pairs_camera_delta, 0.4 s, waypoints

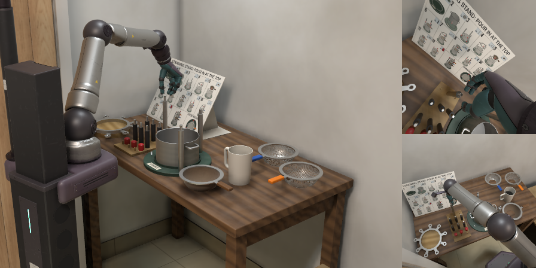R -145 -179 2412, -21 96 19, 73 2 68, 24, tips 15 27 124, 24 66 125, 6 66 125, -10 40 66, -21 39 59. Base. Camera 937, 1 -93 -36

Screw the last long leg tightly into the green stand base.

position x=-6 y=+44 z=+25 rotation rx=+0.5 ry=-6.9 rz=-2.1 grip=+1 thumb thumb_x=+0 thumb_y=+0 thumb_z=+0 index index_x=+0 index_y=+1 index_z=+0 middle middle_x=+1 middle_y=+1 middle_z=+0 ring ring_x=+0 ring_y=+0 ring_z=-1 little little_x=+0 little_y=+0 little_z=+0 | base forward=+0 left=+0 turn_left=+0.0
